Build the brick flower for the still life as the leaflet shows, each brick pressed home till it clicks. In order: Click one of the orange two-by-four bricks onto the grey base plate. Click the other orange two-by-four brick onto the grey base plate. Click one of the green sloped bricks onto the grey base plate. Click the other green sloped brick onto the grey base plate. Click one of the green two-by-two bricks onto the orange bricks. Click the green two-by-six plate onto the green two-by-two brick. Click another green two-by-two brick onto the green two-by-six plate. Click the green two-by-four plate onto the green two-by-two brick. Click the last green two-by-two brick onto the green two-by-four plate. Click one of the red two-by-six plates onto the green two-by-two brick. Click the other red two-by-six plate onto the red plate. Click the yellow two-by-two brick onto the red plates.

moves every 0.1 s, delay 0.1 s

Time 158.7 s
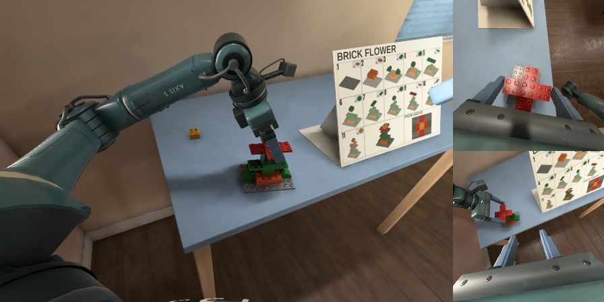C540 R569526306488581557598500520046e625509225 L530575343546589505511500401095e436556333 E529540

L500501500
hold
hold
hold
L500492500
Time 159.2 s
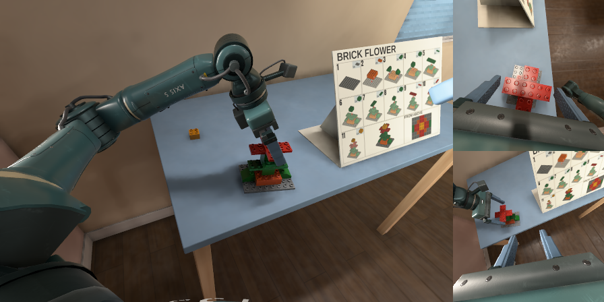C540 R569526306488581557598500520046e625509225 L530575343545589505511500401110e437556333 E529540

L499483501
L492478506500499500500
L483479514500499501460
L473492523499498501460
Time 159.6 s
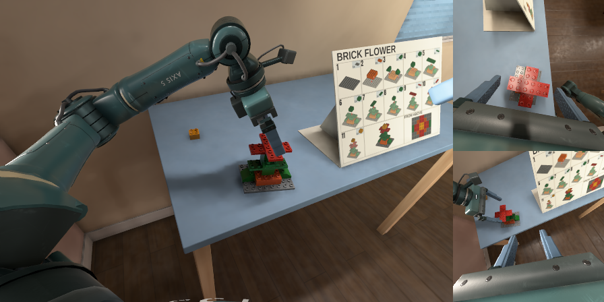C540 R569526306488581557598500520046e625509225 L527568345545589505512500401110e437553334 E529540

L467507528499497501460
L464515531500497502460
L463516532500498502464
L463516531500498502500
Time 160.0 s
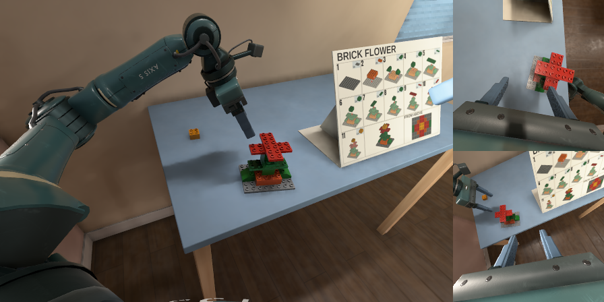C540 R569526306488581557598500520046e625509225 L513571358542590506515499401075e427552331 E529540

L463516531500497502500
L463515531500497501500
L463516531500497501500
L464515531500497502500
